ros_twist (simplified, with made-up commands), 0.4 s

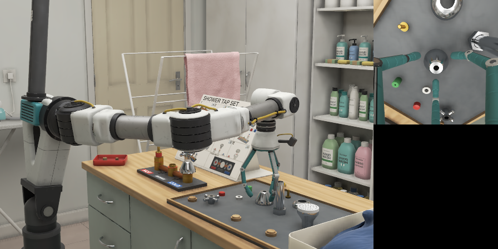R 546 -480 917, 0 0 -100, -97 -24 0, 69, tips 0 -41 199, 35 21 199, -36 20 199. Base. Camera -575 -1607 1430, 58 79 -18, 81 -59 -1

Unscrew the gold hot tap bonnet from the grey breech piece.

twist: {linear: {x: -0.002, y: 0.035, z: 0.110}, angular: {x: 0.00, y: 0.00, z: -0.07}}
gripper: {position: 0.062}
thumb: {thumb_x: 0.000, thumb_y: 0.004, thumb_z: 0.000}
index: {index_x: -0.004, index_y: -0.003, index_z: 0.000}
middle: {middle_x: 0.002, middle_y: -0.004, middle_z: 0.000}
cmd_vel: {linear: {x: 0.000, y: 0.000}, angular: {z: 0.000}}
